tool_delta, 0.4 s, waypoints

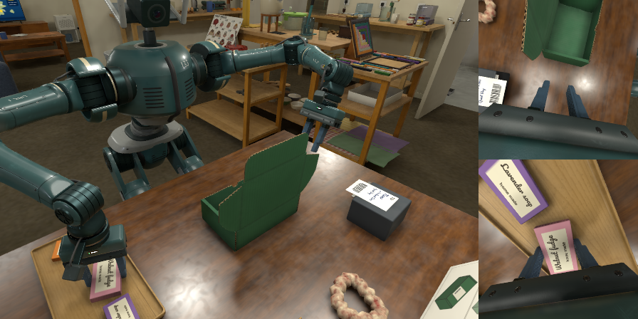R -275 546 375, -2 100 2, -94 -1 -33, 57. L 210 403 708, -31 90 -29, -65 2 76, 34. Base. Camera 1314, 1 54 84, 100 -2 0

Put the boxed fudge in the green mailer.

R496482435500500500487 L500500500 B500500500
